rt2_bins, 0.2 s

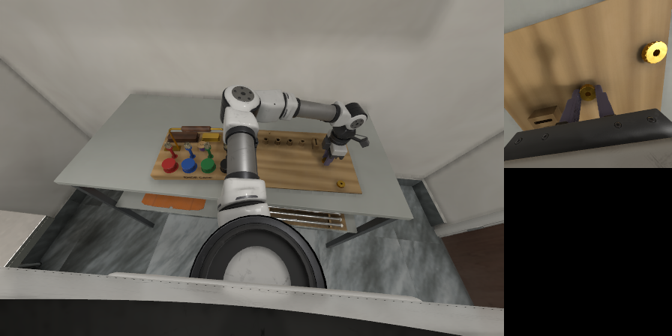R 689 -281 28, -1 -1 -100, -100 3 1, 27. Base. Head 4 56. Camera 241 5 598, 56 4 -83, 7 -100 0

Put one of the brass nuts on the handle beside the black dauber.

0 128 128 128 128 128 128 208 128 128 128 128 128
